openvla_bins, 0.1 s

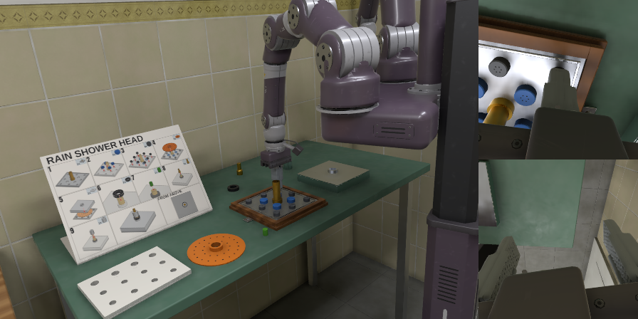R 488 -309 1433, 9 95 31, 61 -30 73, 94. L 129 83 1242, 9 95 30, 79 -25 56, 0. Base. Camera 510, -10 -95 -31

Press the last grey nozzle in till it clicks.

128 128 128 128 128 128 255 127 125 127 128 128 128 1 128 128 128
